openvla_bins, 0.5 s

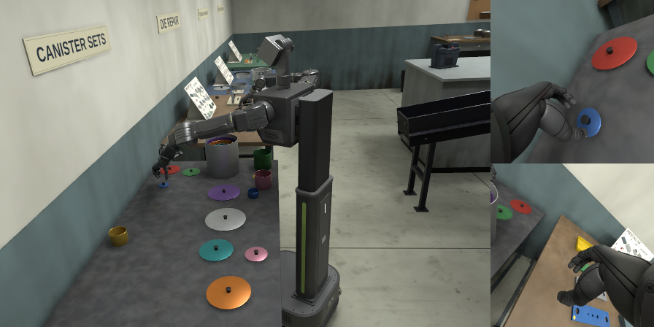R 7 -328 2258, 5 91 41, -94 -9 32, 44, tips 13 11 104, 20 68 106, 5 68 105, -8 34 56, -18 32 50. L -444 73 1962, 5 91 41, 82 20 -53, 44, tips 13 -11 105, 20 -67 105, 5 -67 105, -8 -34 55, -18 -33 50. Base. Camera 908, -5 -91 -41

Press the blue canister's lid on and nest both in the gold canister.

128 128 128 128 128 128 140 128 128 128 128 128 128 128 128 128 128 128 128 128 128 128 129 136 132 128 128 128 108 128 124 128 128 132 128 128 132 128 128 128 128 128 128 128 128 128 128
